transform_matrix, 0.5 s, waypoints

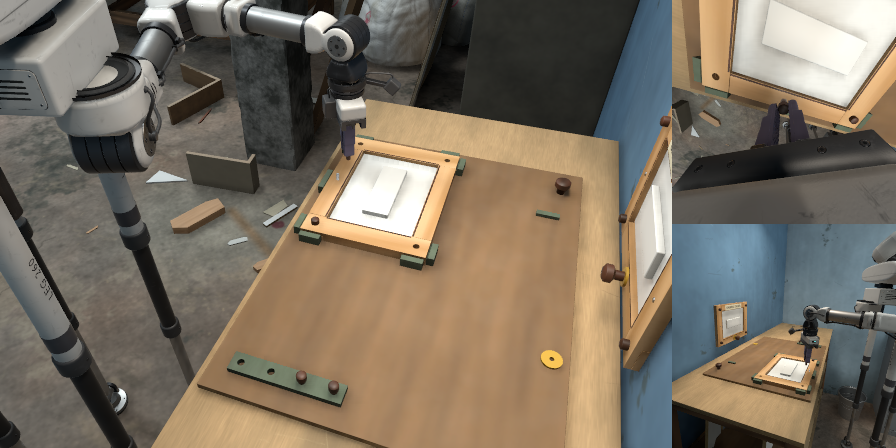R 576 244 945, 0 -1 -100, 29 -96 1, 14. Base. Camera 652 -685 1594, -8 73 -68, 100 9 -2
matrix: 0.956 0.293 0.005 0.576 0.293 -0.956 -0.006 0.244 0.003 0.007 -1.000 0.945; gripper: 0.014
base: 0.000 0.000 0.000

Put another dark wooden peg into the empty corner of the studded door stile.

matrix: 0.944 0.330 0.001 0.595 0.330 -0.944 -0.001 0.356 0.001 0.001 -1.000 0.933; gripper: 0.000
